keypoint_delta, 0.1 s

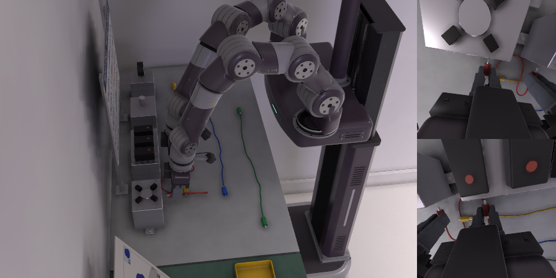R -120 1203 1156, -13 99 -8, -12 6 99, 15. L -105 1204 1042, -15 99 4, -12 -6 99, 14. Base. Camera 1254, -1 69 72, 100 1 0

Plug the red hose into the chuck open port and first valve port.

R500500500498501515502499485 L499500500502501487499499513 B500500500
